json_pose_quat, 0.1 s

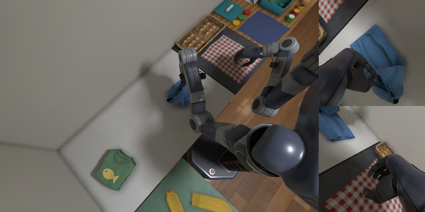R 311 -301 118, 13 5 -99, 93 35 14, 32, tips 15 24 124, 21 70 125, 4 70 125, -13 71 122, -28 73 109. L 468 51 120, 4 56 -83, 5 83 56, 0, tips 16 -40 123, 17 -54 124, 7 -45 63, -10 -43 56, -22 -42 51. Base. Camera 247 420 930, 27 -23 -94, -72 -69 -4
{"right": {"position": [0.311, -0.301, 0.118], "rotation": [0.039, 0.569, 0.819, 0.057], "gripper": 0.032, "thumb": [0.015, 0.024, 0.124], "index": [0.021, 0.070, 0.125], "middle": [0.004, 0.070, 0.125], "ring": [-0.013, 0.071, 0.122], "little": [-0.028, 0.073, 0.109]}, "left": {"position": [0.468, 0.051, 0.120], "rotation": [0.011, 0.031, 0.956, 0.292], "gripper": 0.000, "thumb": [0.016, -0.040, 0.123], "index": [0.017, -0.054, 0.124], "middle": [0.007, -0.045, 0.063], "ring": [-0.010, -0.043, 0.056], "little": [-0.022, -0.042, 0.051]}, "base": [0.000, 0.000, 0.000]}

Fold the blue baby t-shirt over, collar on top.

{"right": {"thumb": [0.015, 0.023, 0.124], "index": [0.021, 0.071, 0.125], "middle": [0.004, 0.071, 0.125]}, "left": {"position": [0.468, 0.046, 0.119], "rotation": [0.012, 0.031, 0.953, 0.301], "thumb": [0.017, -0.051, 0.119], "index": [0.018, -0.045, 0.120]}}
